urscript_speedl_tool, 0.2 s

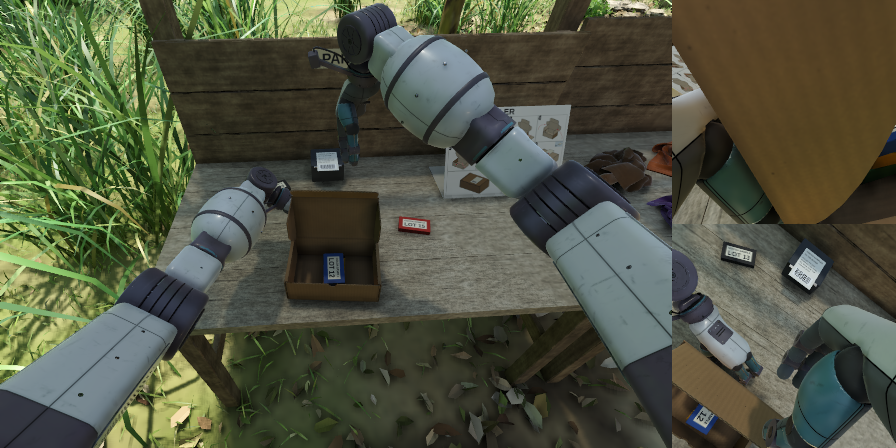R 35 429 638, 5 87 -49, -10 50 86, 49, tips 21 23 153, 30 93 155, 6 93 154. L -24 720 632, 35 91 -22, -94 33 -11, 56, tips 21 -20 153, 30 -96 154, 6 -96 154. Base. Head 0 46. Camera 766, 0 72 70, 100 0 0

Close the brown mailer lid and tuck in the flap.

speedl(in_tool([0.100, 0.061, 0.082, 0.00, 0.00, 0.00]), a=5) # right
rq_move(150) # right
set_thumb([0.000, 0.000, 0.000]) # right
set_index([0.000, 0.000, 0.000]) # right
set_middle([0.000, 0.000, 0.000]) # right
speedl(in_tool([0.000, 0.000, 0.000, 0.00, 0.00, 0.00]), a=5) # left
rq_move(136) # left
set_thumb([0.000, 0.000, 0.000]) # left
set_index([0.000, 0.000, 0.000]) # left
set_middle([0.000, 0.000, 0.000]) # left
set_base([0.000, 0.000, 0.00])
set_head([0.00, 0.00])
